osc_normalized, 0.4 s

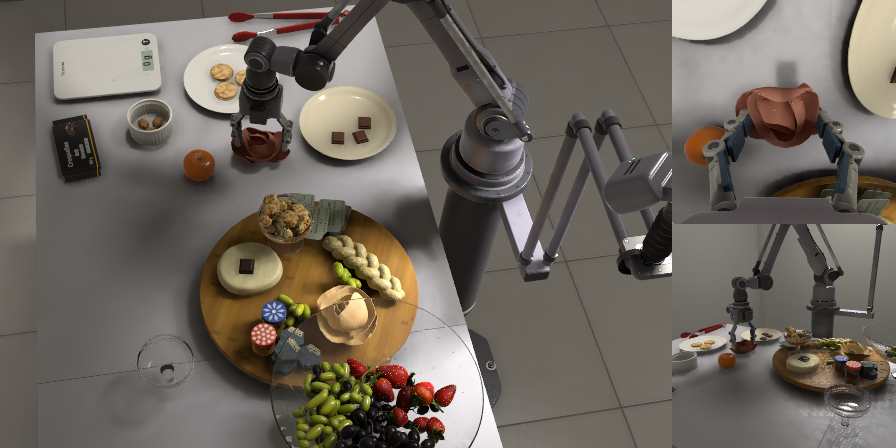R 388 -195 792, 1 0 -100, -96 27 -1, 78. Camera 538 1040 2256, -14 -56 -81, -98 18 5

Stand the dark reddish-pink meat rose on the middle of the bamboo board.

[0.000, 0.000, 0.004, 0.000, 0.000, 0.000, -0.40]
